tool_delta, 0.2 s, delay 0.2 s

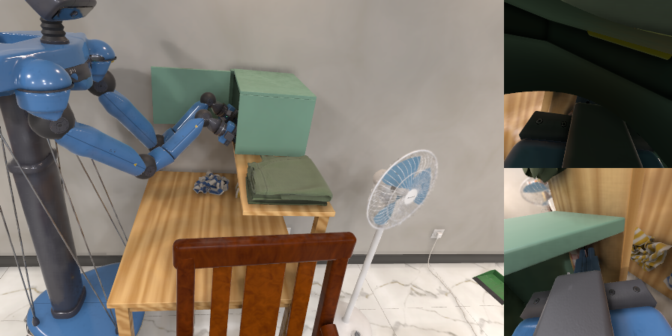R 36 575 1288, 86 50 9, -49 87 -12, 3. L 11 574 1514, 77 59 24, 54 -81 24, 3. Base. Camera 932, 5 47 88, 99 -10 0

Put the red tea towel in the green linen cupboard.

R500502487499500500519 L501498488500500500519 B500500500
